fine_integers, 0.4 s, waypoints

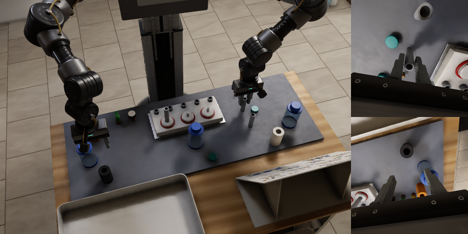R 642 -318 189, 0 0 -100, 10 -99 0, 63. L 457 267 74, 0 0 -100, 10 -99 0, 23. Base. Camera 1305 -131 1200, -59 8 -81, 16 99 -3
64222,-31764,18863,31356,1575,-19,6253,45674,26679,7373,-31367,-1584,31,2312,0,0,0

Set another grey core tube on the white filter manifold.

64211,-31759,18866,31349,1552,-2,6253,45683,26683,7928,-31357,-1592,30,9,4,0,0
